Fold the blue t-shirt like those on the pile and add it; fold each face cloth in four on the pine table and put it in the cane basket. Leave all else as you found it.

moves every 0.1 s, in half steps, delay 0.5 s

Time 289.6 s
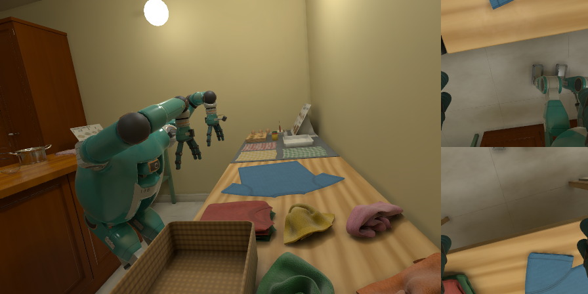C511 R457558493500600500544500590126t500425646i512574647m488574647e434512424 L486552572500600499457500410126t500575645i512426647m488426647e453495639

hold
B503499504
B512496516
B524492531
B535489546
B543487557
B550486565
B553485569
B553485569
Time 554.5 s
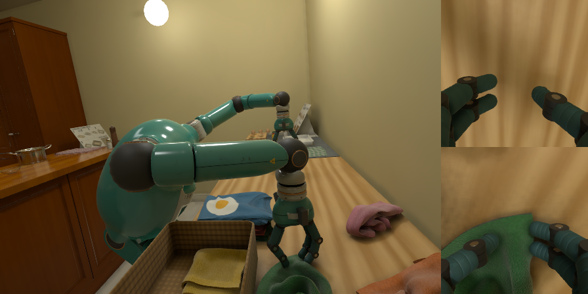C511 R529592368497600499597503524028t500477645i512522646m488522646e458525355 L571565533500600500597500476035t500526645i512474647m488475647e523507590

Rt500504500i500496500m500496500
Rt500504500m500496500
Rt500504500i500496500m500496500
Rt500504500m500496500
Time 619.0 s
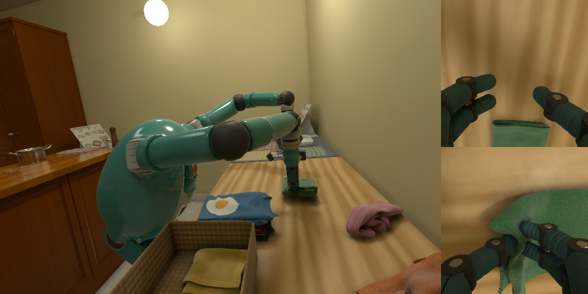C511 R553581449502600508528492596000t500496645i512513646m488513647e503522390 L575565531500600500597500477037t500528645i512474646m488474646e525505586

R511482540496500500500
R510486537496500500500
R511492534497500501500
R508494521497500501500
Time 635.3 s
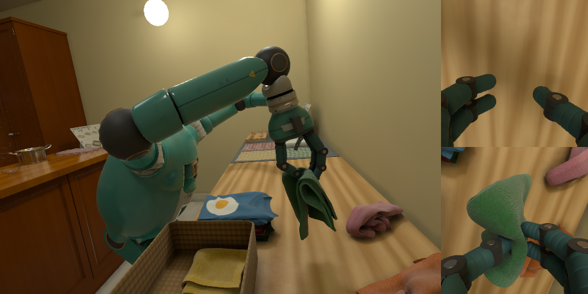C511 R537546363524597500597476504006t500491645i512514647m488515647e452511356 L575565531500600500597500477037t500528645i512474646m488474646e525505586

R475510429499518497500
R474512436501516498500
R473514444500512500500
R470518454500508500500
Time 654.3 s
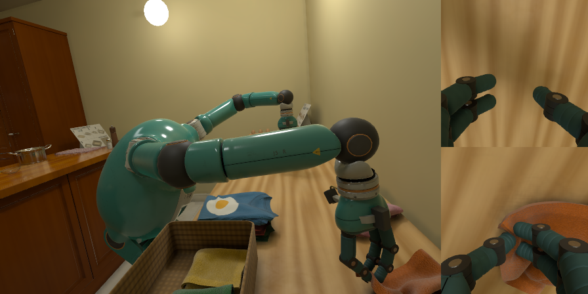C511 R553576341511599497595490529000t500493646i512507647m488508647e475527362 L575563530499600492597499476037t500528645i512474646m488474646e524505589

R492422514495490491500e481468498 L496490494488500501500
R491422516495490491500e480466500 L496488494488500501500
R489420519497490492500 L496488494486502502500
R489420524497490492500 L495488491486502502500
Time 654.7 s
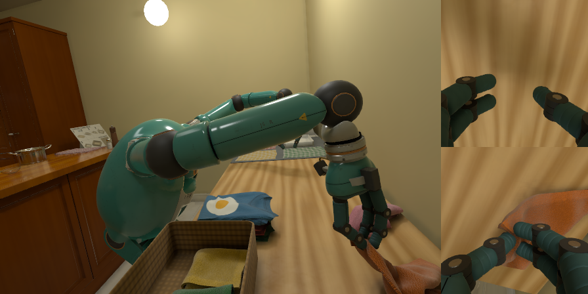C511 R551560343517598496592486535000t500493646i512507647m488508647e471521361 L574561529498599484597498476037t500528645i512474646m488474646e522506591

R491416531497488492500 L495488491486500502500
R491414540497488492500 L494488493486500502500
R492414551497488492500 L494488493486500502500
R495416559497488492500 L495486491484500502500
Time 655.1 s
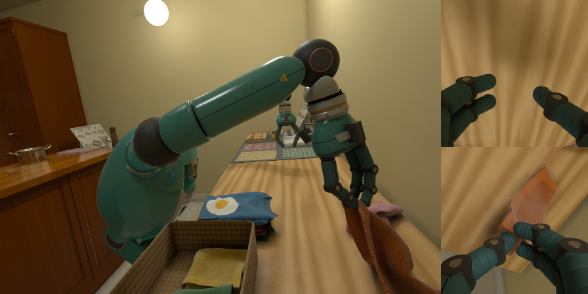C511 R549545346523597494589481542000t500493646i512507647m488508647e467515360 L573558527496597475597497476037t500528645i512474646m488474646e521507593

R495428564497488492500 L495486491484500502500
R496440566497488492500 L494488493486502502500
R498452569498488495500e509478513 L494488493486502502500
R500464574496488498500e510476516 L497488492486500502500
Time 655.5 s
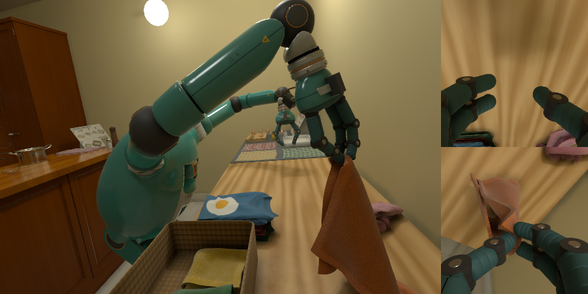C511 R548523356531595494583476551000t500494646i512507647m488508647e467509362 L572555525495593464597496476037t500528645i512474646m488474646e519508595

R503474582496488498500e519482517 L497488492486500502500
R506476588498490499500e519476522 L496490494488500503500
R509478592499490502500e523472528 L496490494488500501500
R508480595497488501500e525472531 L494490493488500501500
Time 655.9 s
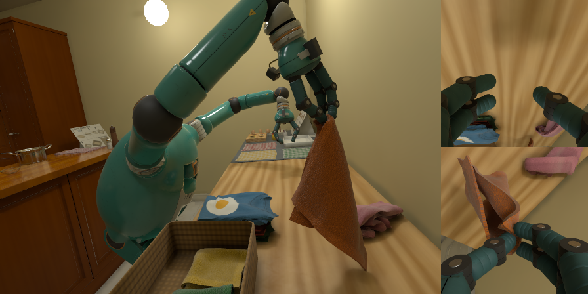C511 R547512369536593495577473558000t500494646i512507647m488508647e469504365 L571552523493589455597495475037t500528645i512474646m488474646e518509598

R509486598497488501500e525472533 L494492493488502501500
R510488594500490500500e526472536 L496490494488502501500
R509490592500490500500e529476537 L498490495488500501500
R508496589497488501500 L498492495488500503500
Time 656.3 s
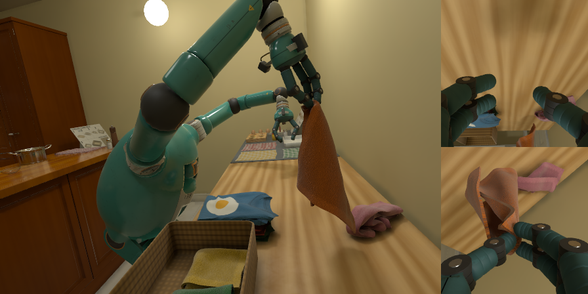C511 R548506388537593496572475565000t500494646i512507647m488508647e473499370 L570550521492584446597494476037t500528645i512474646m488474646e517509599

R507498587497488501500 L496492494488500501500
R506500584501490503500 L495492496490500502500
R506502579501492503500 L495492496490500502500
R505502577501492503500 L498492495491500500500
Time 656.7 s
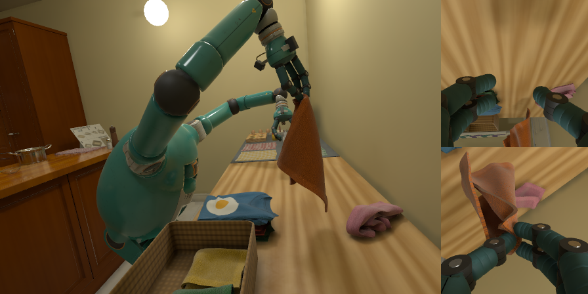C511 R550504409536593497566476571000t500494646i512507647m488508647e479493378 L569548520491579439597493476037t500528645i512474646m488474646e516510601

R504502574501492503500 L498494495493500501500
R506504570500490504500e522488543 L498494495493500501500
R505506566500492504500e521488542 L497494497493500501500
R504506563501492503500e520492539 L497494497493502501500
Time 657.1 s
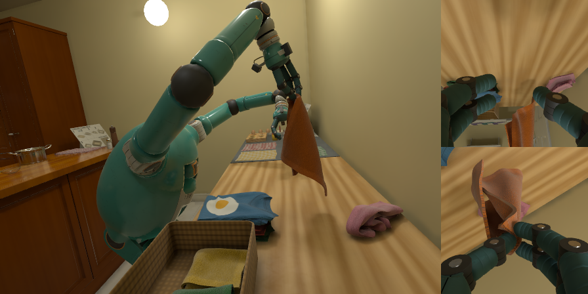C511 R552504428535594499561478576000t500494646i512507647m488507647e486491387 L568546518489573433597492476037t500528645i512474646m488474646e515511602

R503508561499492502500 L497494497493502501500
R505510557499494502500 L497496497493500501500
R504508554502494501500 L497496497493500501500
R503508547502494501500 L499496497493500501500
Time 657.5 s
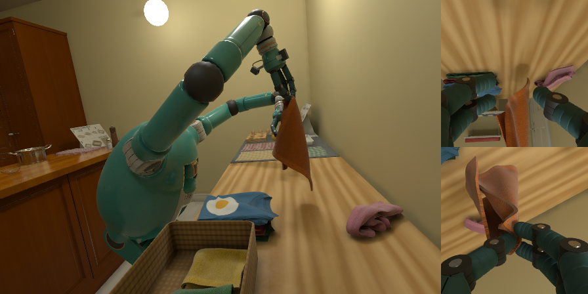C511 R553504444532595502557479580000t500494646i512507647m488507647e492488396 L567544517489569429597492477037t500528645i512474646m488474646e514512603

R500506529
R500502509
hold
hold
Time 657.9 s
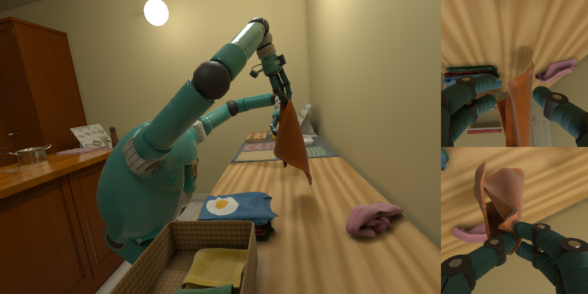C511 R553506457531595503553480583000t500494646i512507647m488507647e496488404 L567543516488565425597491476037t500528645i512474646m488474646e514512603

R500500500
hold
hold
hold
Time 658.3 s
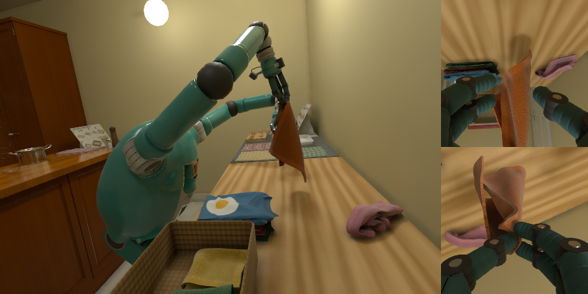C511 R554507461530595504552480583000t500494646i512507647m488507647e497488407 L567543516488564424597491477037t500528645i512474646m488474646e513513604

hold
hold
hold
hold
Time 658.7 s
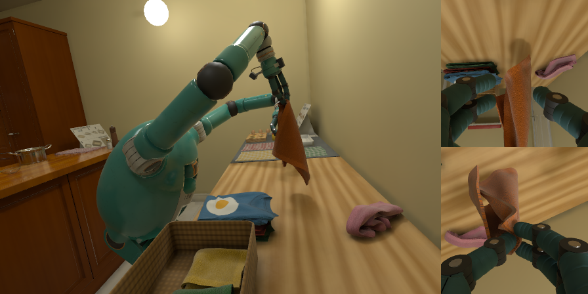C511 R554507461530595504552480583000t500494646i512507647m488507647e497488407 L567543516488564424597491477037t500528645i512474646m488474646e513513604

hold
hold
hold
hold
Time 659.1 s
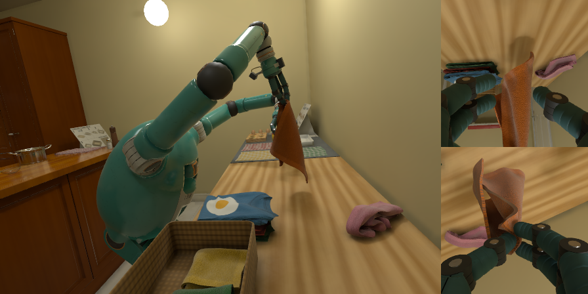C511 R554507461530595504552480583000t500494646i512507647m488507647e497488407 L567543516488564424597491477037t500528645i512474646m488474646e513513604

R500500500499500502500
hold
hold
hold
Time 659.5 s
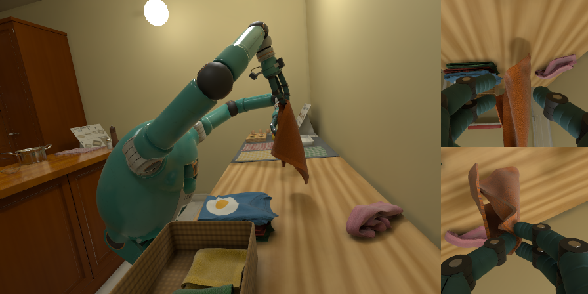C511 R554507461530595504552480583000t500494646i512507647m488507647e497488407 L567543516488564424597491477037t500528645i512474646m488474646e513513604

hold
hold
hold
hold
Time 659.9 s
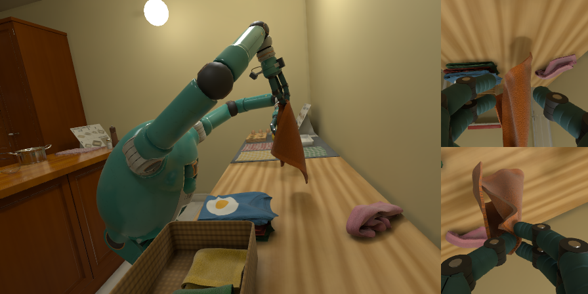C511 R554507461529595504552481583000t500494646i512507647m488507647e497488407 L567543516488564424597491477037t500528645i512474646m488474646e513513604

hold
hold
hold
hold
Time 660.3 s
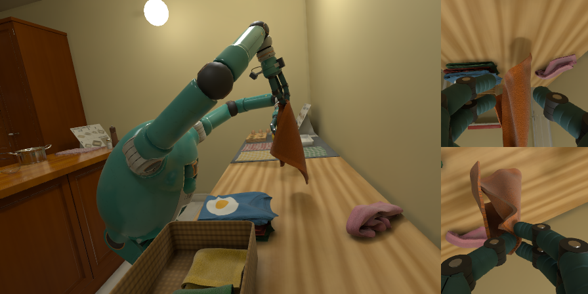C511 R554507461530595504552481583000t500494646i512507647m488507647e497488407 L567543516488564424597491477037t500528645i512474646m488474646e513513604

hold
hold
hold
hold
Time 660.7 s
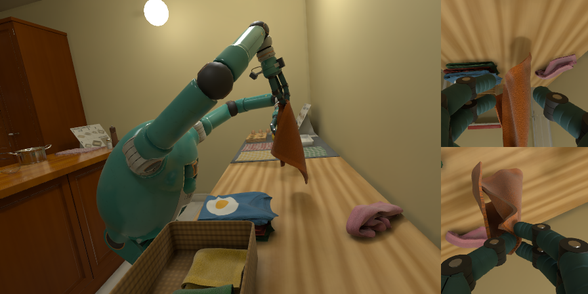C511 R554507461530595504552481583000t500494646i512507647m488507647e497488407 L567543516488564424597491477037t500528645i512474646m488474646e513513604

hold
hold
hold
hold
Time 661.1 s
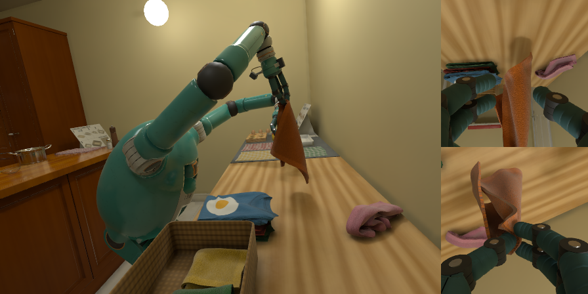C511 R554507461530595504552481583000t500494646i512507647m488507647e497488407 L567543516488564424597491477037t500528645i512474646m488474646e513513604

hold
hold
hold
hold
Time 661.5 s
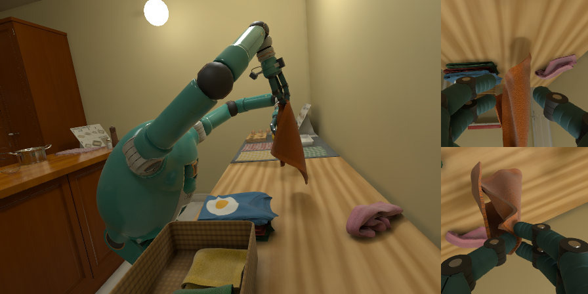C511 R554507461530595504552481583000t500494646i512507647m488507647e497488407 L567543516488564424597491477037t500528645i512474646m488474646e513513604

hold
hold
hold
hold
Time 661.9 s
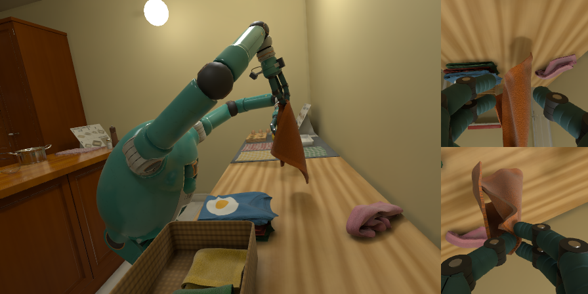C511 R554507461530595504552481583000t500494646i512507647m488507647e497488407 L567543516488564424597491477037t500528645i512474646m488474646e513513604

hold
hold
hold
hold
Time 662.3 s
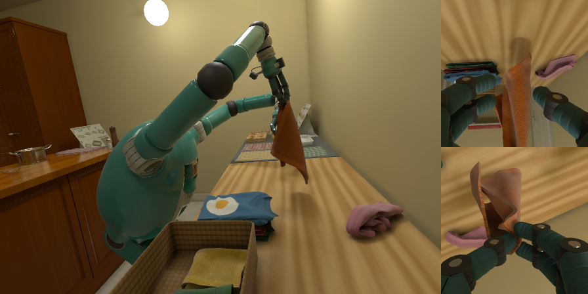C511 R554507461530595504552481583000t500494646i512507647m488507647e497488407 L567543516488564424597491477037t500528645i512474646m488474646e513513604

hold
hold
hold
hold
